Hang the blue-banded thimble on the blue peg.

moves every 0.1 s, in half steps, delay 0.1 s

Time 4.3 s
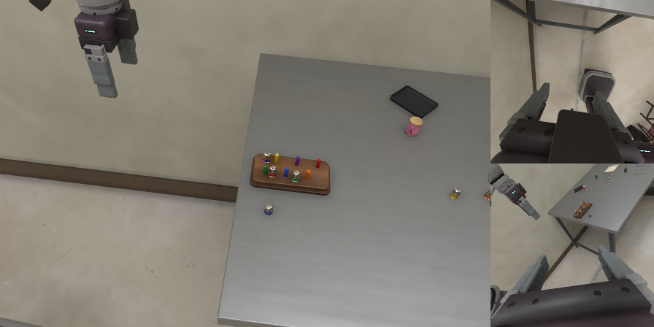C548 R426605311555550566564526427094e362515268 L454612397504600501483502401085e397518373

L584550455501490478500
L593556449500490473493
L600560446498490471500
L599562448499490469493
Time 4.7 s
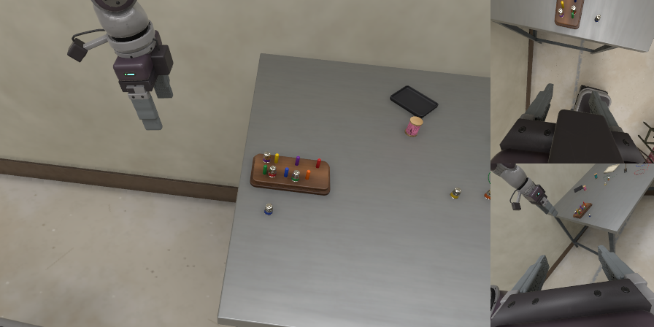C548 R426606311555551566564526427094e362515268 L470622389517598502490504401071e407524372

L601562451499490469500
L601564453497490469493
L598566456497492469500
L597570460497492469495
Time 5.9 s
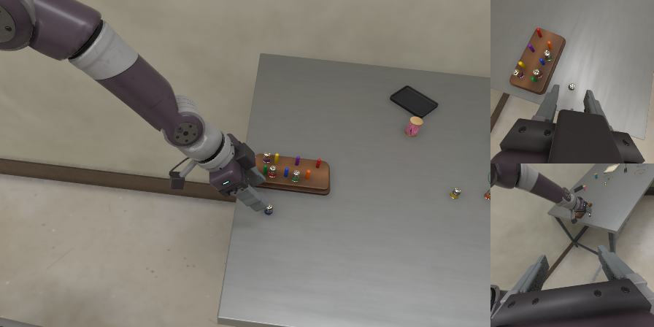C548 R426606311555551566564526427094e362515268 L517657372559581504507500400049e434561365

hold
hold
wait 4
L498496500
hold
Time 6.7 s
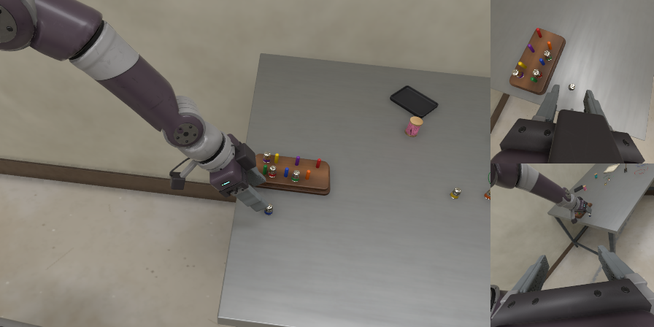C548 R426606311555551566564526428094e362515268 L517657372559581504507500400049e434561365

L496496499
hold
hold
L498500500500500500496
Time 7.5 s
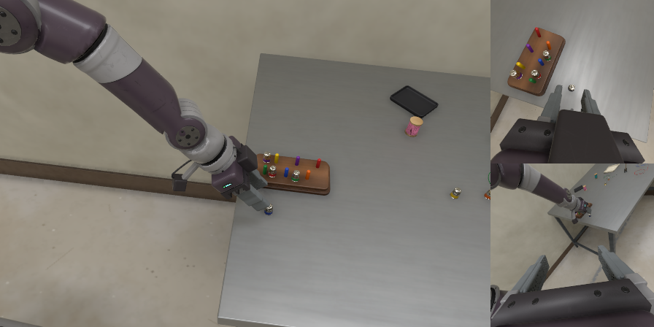C548 R426606311555550566564526427094e362515268 L518658372559581504507500400039e435563365

L518522500
L515518499
L511512498
L506508499
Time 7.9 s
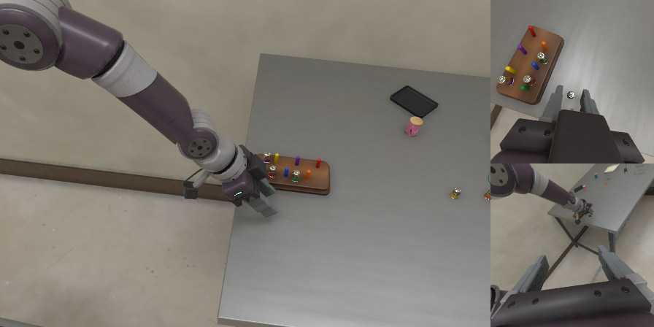C548 R426606311555551566564526427094e362515268 L523664372559581504506500400036e439569365

hold
L500498500500500498497
hold
L498496500500500500466
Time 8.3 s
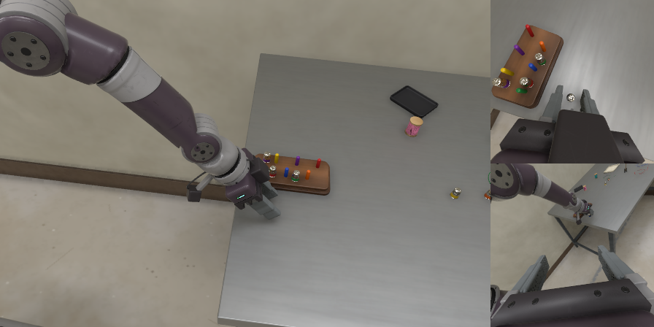C548 R426606311555551566564526427094e362515268 L524666372559580504506500400034e440570365

hold
L498498500
hold
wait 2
L498480500
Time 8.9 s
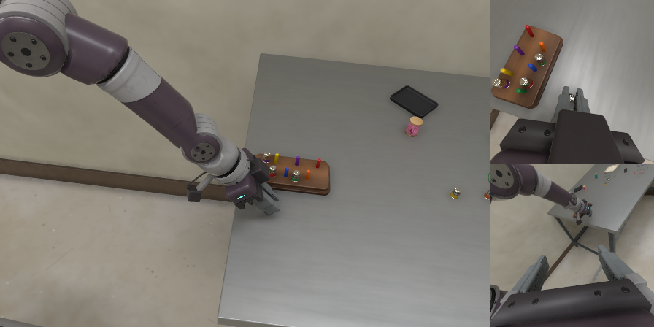C548 R426606311555551566564526427094e362515268 L524665372559580504506500400013e440570365

L499462504
L503442513500502500500
L510432527500504498500
L522436548498504498500
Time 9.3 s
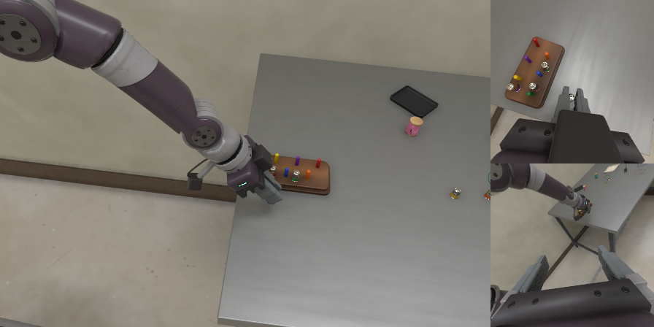C548 R426606311555550566564526428094e362515268 L525657374560580504506500400013e439565365

L530448566
L532472570500502500500
L527494561500502498500
L518508539501502496500
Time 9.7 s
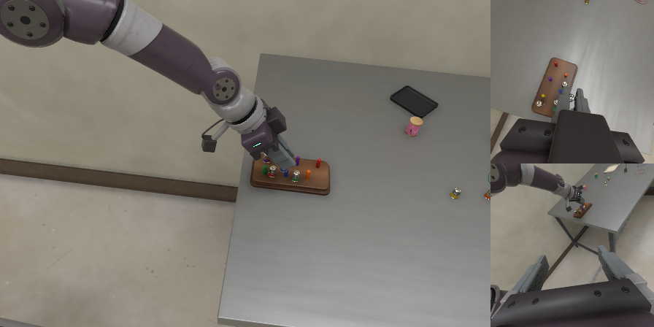C548 R426606311555551566564526427094e362515268 L531648387560580502504500400013e438565373

L508512520
L502508509
L500504502500500500500
hold
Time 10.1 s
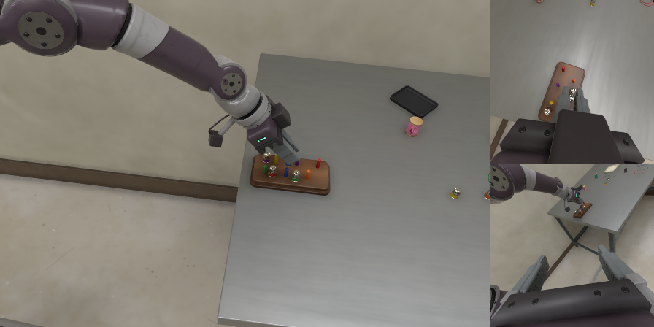C548 R426606311555551566564526427094e362515268 L533651392561579502503500400013e439571376

L498498500
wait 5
L497496497
hold
hold
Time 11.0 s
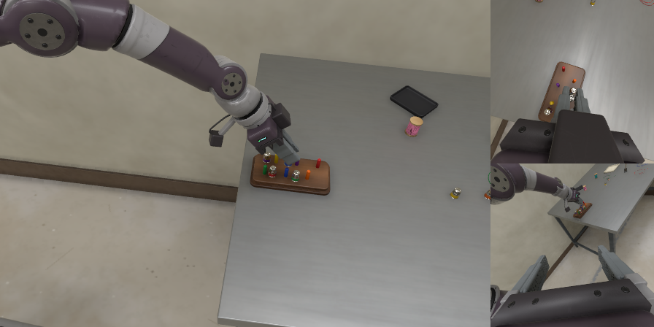C548 R426606311555551566564526427094e362515268 L533651392561579502503500400013e439571376

hold
L500504500
L500510500
L498514500
L498514500
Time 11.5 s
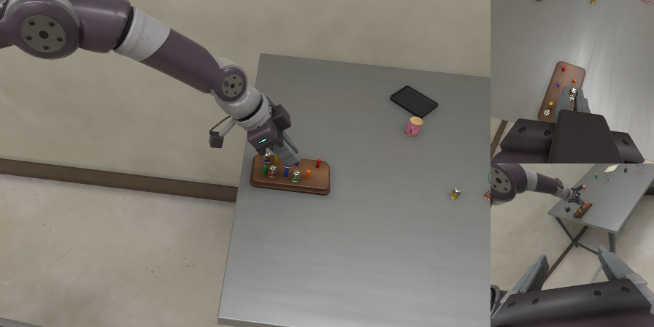C548 R426606311555551566564526427094e362515268 L533652392561580502503500400013e439572377

L498516500
L498518500
L496520499
L498514500
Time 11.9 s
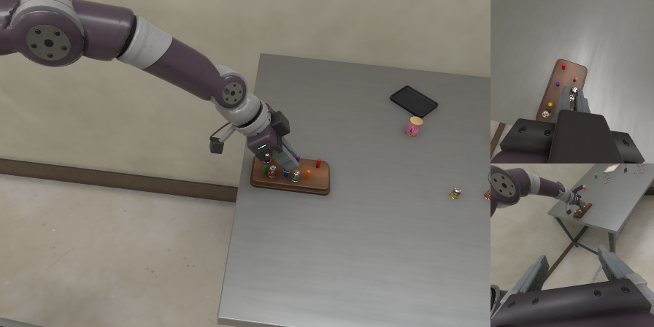C548 R426606311555551566564526427094e362515268 L533657392561580502503500400013e440576377

L498512498
L498508498
L496504499
hold
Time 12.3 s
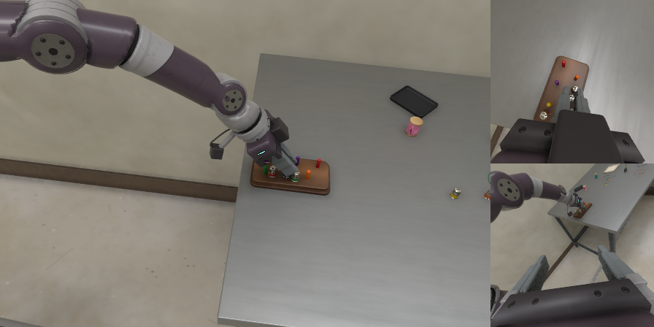C548 R426606311555551566564526427094e362515268 L533660392561580502503500400013e440578377

hold
hold
L498498498500500500511
hold
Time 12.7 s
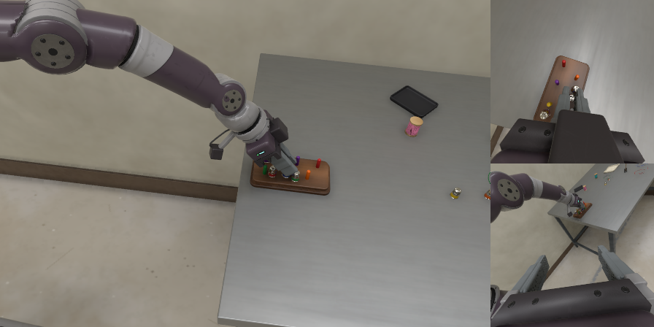C548 R426606311555551566564526427094e362515268 L533660392561579502503500400013e440578377

hold
hold
L498494500
L496484499
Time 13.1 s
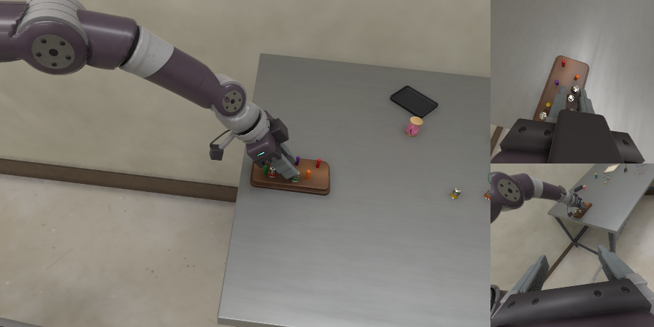C548 R426606311555551566564526427094e362515268 L533660392561579502503500400024e440579377

L492470500
L484454499
L474440498500500500540
L464430498500500500540
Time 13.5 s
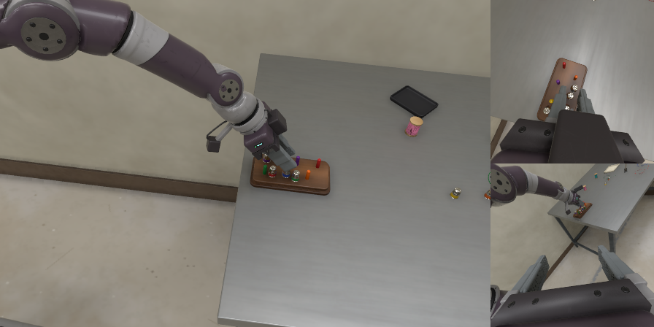C548 R426606311555551566564526428094e362515268 L531653392561579502503500400024e439573377

L455428498500500502540
L453438498500500502536
L455450498
L465462500
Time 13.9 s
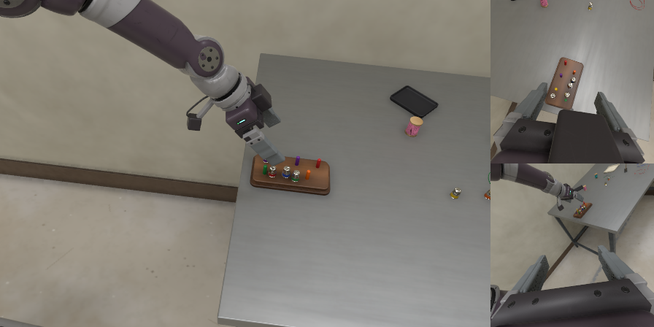C548 R426606311555550566564526428094e362515268 L524641392561579502503500400093e432557376

L475476501
L486488499
hold
hold
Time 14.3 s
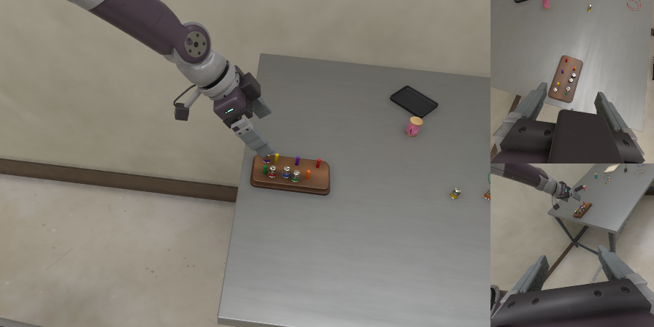C548 R426606311555551566564526428094e362515268 L518635392561579502503500400094e428550376

hold
hold
hold
hold
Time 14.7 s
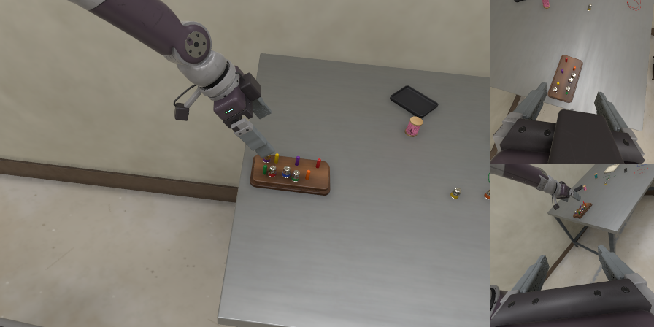C548 R426606311555551566564526427094e362515268 L518635392561580502503500400094e428550376

hold
hold
hold
hold
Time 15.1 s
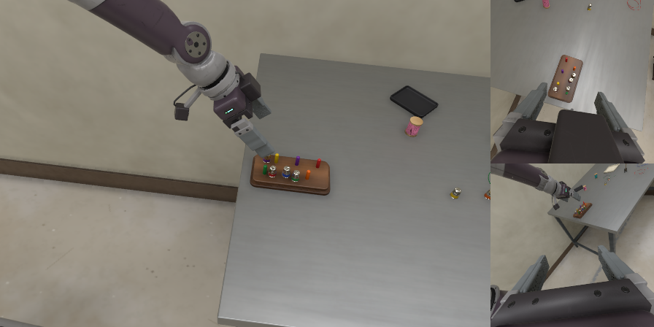C548 R426606311555551566564526427094e362515268 L518635392560580502503500400094e428550376

done
